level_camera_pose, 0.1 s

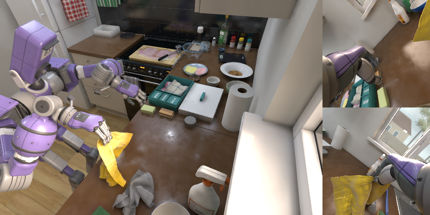R -218 511 425, 40 91 -11, 88 -41 -24, 0, tips 14 44 124, 22 50 125, 2 48 126, -12 47 122. L -148 582 697, 25 95 18, -91 17 37, 35, tips 15 -22 124, 21 -72 126, 4 -72 125, -13 -72 122. Base. Camera 754, -3 66 75, 100 5 0
R446628356540591489588459476000t500500500i500500500m500500500r500500500 L463645424525595518409517537035t500500500i500500500m500500500r500500500 B500500500

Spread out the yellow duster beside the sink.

R448621358535593490590464474000t507536479i497476487m503487493
